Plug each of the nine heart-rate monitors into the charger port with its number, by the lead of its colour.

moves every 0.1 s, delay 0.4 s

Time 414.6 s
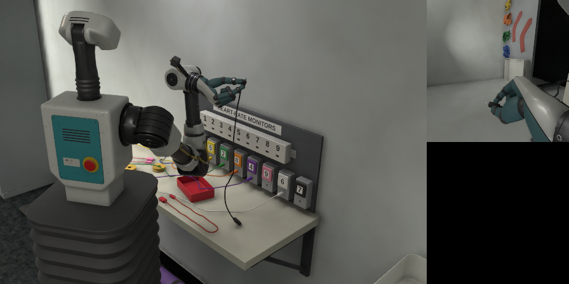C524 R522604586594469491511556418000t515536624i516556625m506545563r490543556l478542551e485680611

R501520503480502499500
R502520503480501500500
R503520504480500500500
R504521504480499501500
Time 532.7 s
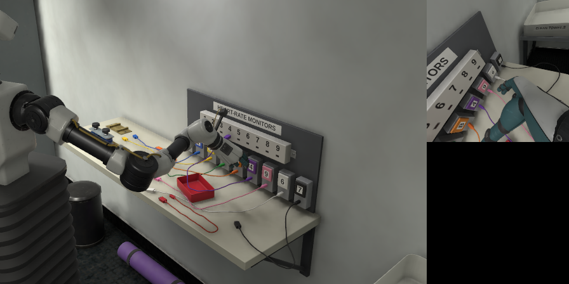C524 R525692647521563575580533450093t516476618i517597626m503572618r490534586l480535583e446662559

Rt500506501i500497501l500500498
R497494500498500498500t500518502i500488502m500500499
R495488500495499496500
R492484500493498494500t500513500i500487500
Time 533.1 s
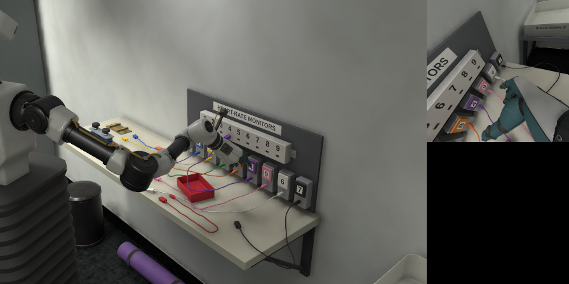C524 R525692647521563575580533450072t515488623i515606624m506544575r490540567l479539561e446662559

R490485500491499494500t500511500i500490500
R487487500489500493500t500513500i500489500
R484489502488502493500t500514500i500488500
R480490502487504493500i500489500
R476492502487508494500t500502500i500490500
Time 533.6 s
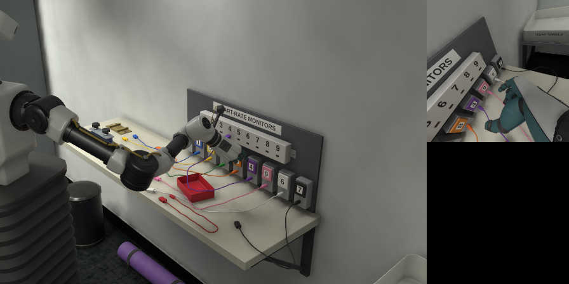C524 R524689647523566571582527449048t515505625i515592626m506544575r490540566l479539560e446661559

R475494502487511497500t500501500i500495500
R475497502487513500500i500497499
R477498502487513502500t501510498i501491498m500500498r500501498l500500498
R479499501488512503500t500501500i500498500m500500499r500500499l501500500
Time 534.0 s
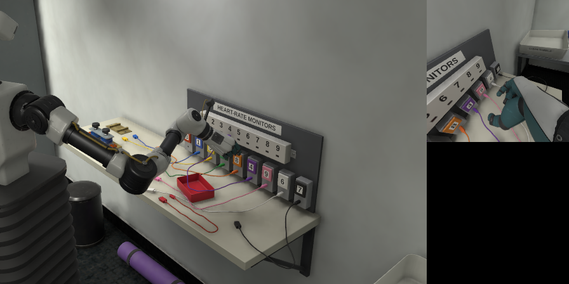C524 R519685647530574559582511444025t515520625i515577626m506544575r490540566l479539560e443668564

R483499500490510503500t500506499i500493499m500500499r500500499l500500499
R488499499493508503500t499497501i499504501m500500501r500500501l500500501
R492499499496505502500
hold
